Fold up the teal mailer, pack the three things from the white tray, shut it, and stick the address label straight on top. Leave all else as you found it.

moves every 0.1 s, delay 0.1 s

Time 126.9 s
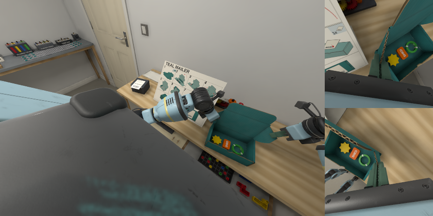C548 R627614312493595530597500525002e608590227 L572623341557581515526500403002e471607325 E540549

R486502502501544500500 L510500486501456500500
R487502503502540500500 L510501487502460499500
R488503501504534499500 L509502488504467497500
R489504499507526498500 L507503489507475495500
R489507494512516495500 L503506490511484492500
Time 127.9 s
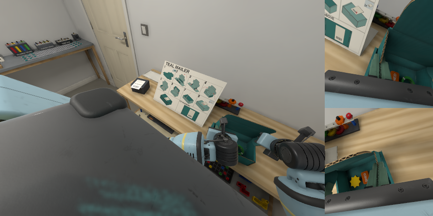C548 R615619306536577553578506438002e593614210 L576628330534554577593494463002e485617302 E540549

R495513492512496490500 L497510496515504494500
R496512495509496492500 L499508497512503495500
R497508498505497496500 L500505498507502497500
hold
R499503501499499500500
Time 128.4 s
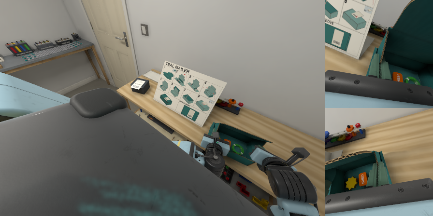C548 R613624302544557569582506443002e587621191 L574632328543530585590494456002e477620303 E540549

hold
R499502501499499500514
hold
hold
hold
R499500500
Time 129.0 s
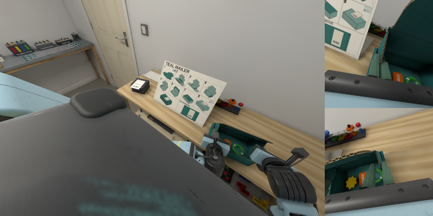C548 R613624302544557570582506444016e587621191 L574632328544530585590494456002e477620302 E540549

R496493491498498499500
R494484481496495499500e515491486 L500501500501500501500
R503479478490485498500 L499501501502501502500
R515479481483475496500 L498501501502503503500
R522480488479470496500 L498501502502504503500
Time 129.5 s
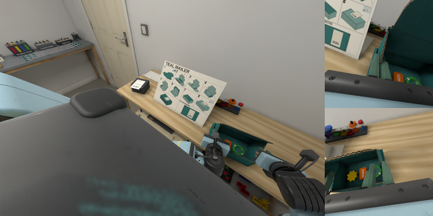C548 R611620297540560570586502449016e595616187 L575632328544530585589495455002e477620303 E540549

R522480496479469496500 L498501502502504503500
R520478507479469496500
R518477515479469496540
R516476520479469496540
R515477521479469496540
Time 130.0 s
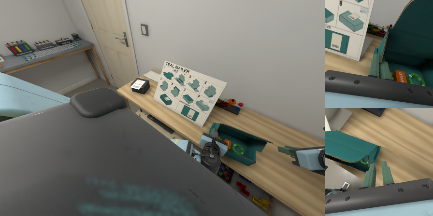C548 R623608296508584553598484510018e617593196 L574632328548529583587500450002e474620305 E540549

R510479522480469496540
R503482523480469495532
R487489524480469495500
R471497525480470495500e482464555
R459505527483474496500e479467548
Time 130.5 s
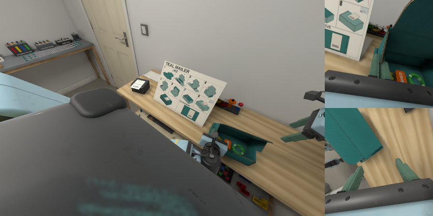C548 R626598307495598521578491562079e618572227 L574632328548529583587500450002e474620305 E540549

R455508526487481496500e474478543
R459510521493489498500e476493532
R469508515498496499500 L500500501
R483506508
hold
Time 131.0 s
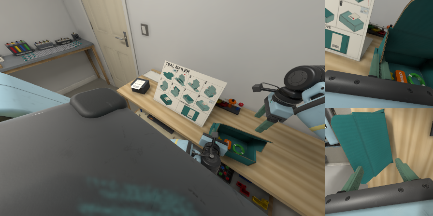C548 R605601319497600495550505586079e606562246 L574632328548529583587500450002e475620305 E540549

hold
hold
R497508491500499500500e509502490
R493517483500498500500e514507483
R493520482e512511483
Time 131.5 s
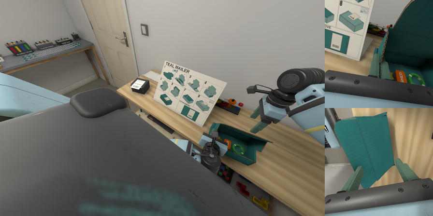C548 R602603319498600496550505587079e607563245 L574632328548529583587500450002e475620305 E540549

R494518487
R495520490
R496522493499500500497
R498523495
R501522498501500500492
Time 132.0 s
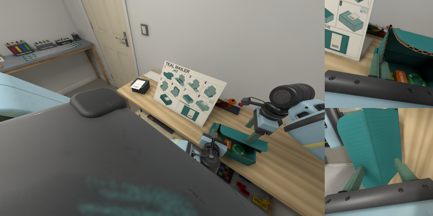C548 R598614313498600495549505587075e610569240 L574633328548528583586500450002e474620305 E540549

R502520501506500497500
R503516504511500493490
R503512504515500491500
R504508505517500490489
R504506505516500491500
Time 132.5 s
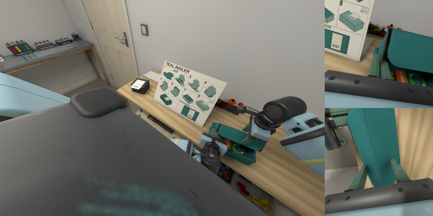C548 R599621314507599512548486586051e612574234 L574632329547530583587501450002e475620305 E540549

R504505505514500492490
R503503504509500495482
hold
hold
hold
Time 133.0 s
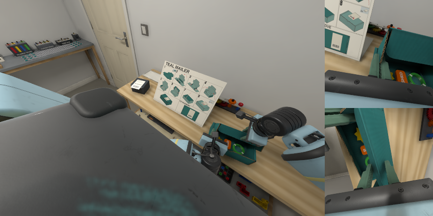C548 R600622316516595528546468583030e615578227 L574632329547530583587500450002e475620305 E540549

hold
L500499500500501499512
hold
L500501500
hold
L496499494
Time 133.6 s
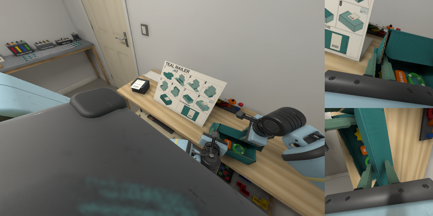C548 R600622316516595528546468583030e615578227 L574632329548529583586500450014e474620305 E540549

L489494483499500501500
L481490474494500505500e493505495
L473486471487500510500e493504496
R500503501 L464484483488502513500
L456483504497505514500
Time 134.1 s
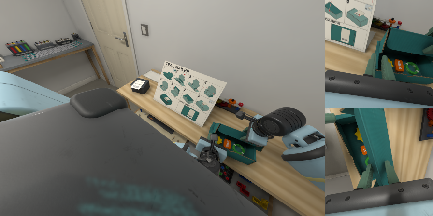C548 R600622315516595528546468583030e615578227 L566628319546540579586501449014e471622303 E540549

R499506499503500498500 L452486523505506513500e461493529
R497510495509500495500 L452492531509506512500e454488534
R496514492514501492500 L453496534509506512500e449483533
R497516492516501491500 L454499535509507512500e446478531
R497516493516500491500 L453500537509507512500e443472529
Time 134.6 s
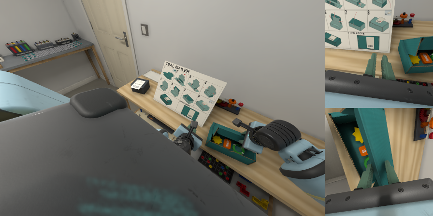C548 R599625313524587542543451576030e617581221 L539622330544545577576527441014e450617317 E540549

R497517494516500491500 L454502537509506511500e444467524
R498516495516500491500 L455501537509506511522e444461521
R499517496516500491500 L455501536509506511500e446456517
R498514496506500497500 L454501536509507511500e448451512
R498508495488500507500 L454501536509507512500e451447508
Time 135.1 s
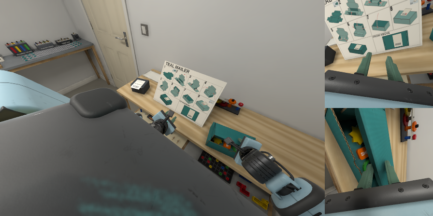C548 R597632310536568564533427560030e616591208 L517622347545542579562549439036e420598329 E540549

R498502495474501514500 L455501535508506512500e458447504
R497501493468500518500 L455502536508506511500
R495502491468500519511 L455502535508507511500
R494502491472500516500 L455501535509507511500
R494504491477500513518 L454500535509507511500
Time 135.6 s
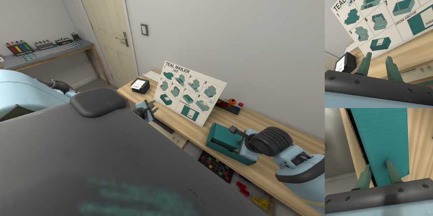C548 R596634307517594531546465582037e616584219 L493623366547539579541570441036e398570331 E540549

R495506493483500510500 L454501535509506512500
R497508495488500507506 L455501535509506512500
R499512497492500505500 L454500536509507511500
R500513499495500502500 L454500535508507511500
R500512499 L455501534508507512500
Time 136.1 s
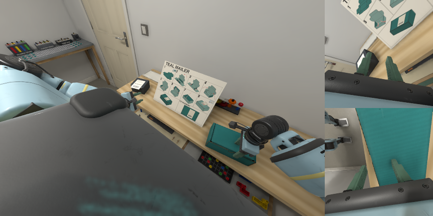C548 R593637304500600502549498587061e612582228 L468623385549536580517585451036e390549328 E540549

R500508500 L455501535509507512500
R500505500 L454501535509507511500
L459501531508506510500
L468501525506505508500
L480501516504503506500
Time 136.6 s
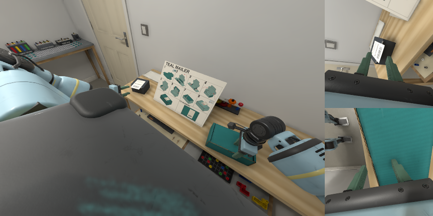C548 R594639304501600501549499587061e612583228 L443624405552534578492593465036e389542326 E540549

L492500507
L499500502
hold
L501500501
R500501500500500501500 L502502503501500499492
R500493500500500503500 L504506507503500499500
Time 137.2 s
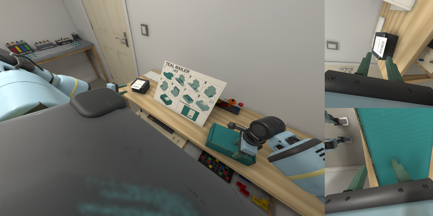C548 R594639304501600501549499587061e612583228 L439624408552534578488594468035e389543326 E540549

R504484502501500504460 L507512511505500498500
R511478507503500505460 L508516514507500497500
R518480511504500506460 L510518516508501497500
R523484515503501506462 L511518518508501497500
R526488517503501505500 L512515519506500498500
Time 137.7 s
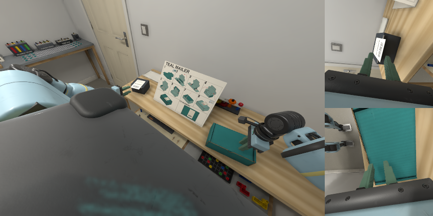C548 R598631306493600504549500587024e614580227 L443630414554523581491597478028e392557328 E540549

R526489518503500505500 L513510521503500499500
R526490517503500505500 L513505520
R527489517504500506500 L510503515
R525490515503500505500 L506501510500499500500
R519492512503500503500 L503500505
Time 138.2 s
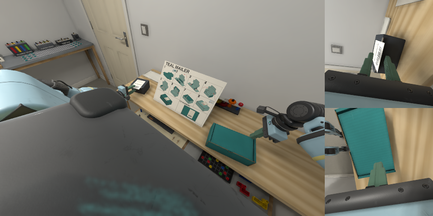C548 R613625316481598510549500587000e612575233 L449635425555517582493598483028e398570331 E540549

R511495508502500502500
R505498503
L500500499
hold
L500500500500500500472
hold
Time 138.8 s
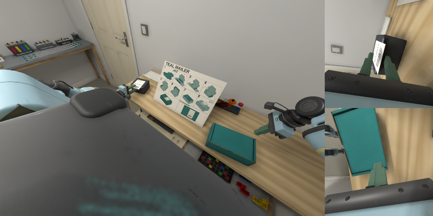C548 R617623319479597512549500587000e611572237 L450635425554517582494598483028e398571331 E540549

hold
hold
hold
hold
hold
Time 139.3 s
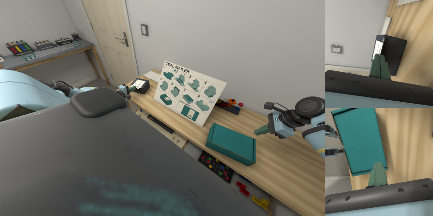C548 R617623319479597512549500587000e611572237 L450635425554517582494598484000e398571331 E540549

hold
L500502499
hold
hold
L498491496
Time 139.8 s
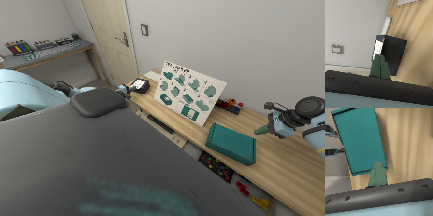C548 R617623319479597512549500587000e611572237 L450635425554517582494599484000e398571331 E540549

L495479492
L493466488500501500500
L497460486
L511468481
L526478477500501500500
